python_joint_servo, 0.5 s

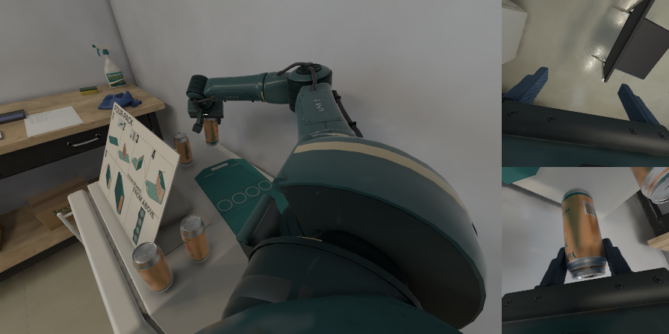R joints 110 72 -120 77 -121 64 -105, 527 -645 168, 35 -56 -75, 87 50 3, 53. L joints 114 1 88 80 66 95 98, 391 545 295, 0 0 -100, 0 100 0, 110. Torso joints 414. Base. Head -63 38. Camera 69 -77 505, 36 -70 -61, -89 -45 0
right.servo_j([1.929, 1.260, -2.101, 1.337, -2.115, 1.117, -1.826])
right.gripper.move(0.053)
left.servo_j([1.992, 0.012, 1.538, 1.398, 1.159, 1.666, 1.704])
left.gripper.move(0.110)
torso.move(0.414)
base.move(0.000, 0.000, 0.000)
head.move(-1.100, 0.661)

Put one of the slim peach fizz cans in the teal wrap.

right.servo_j([1.980, 1.434, -2.065, 1.714, -2.231, 1.526, -1.427])
right.gripper.move(0.047)
head.move(-1.097, 0.661)
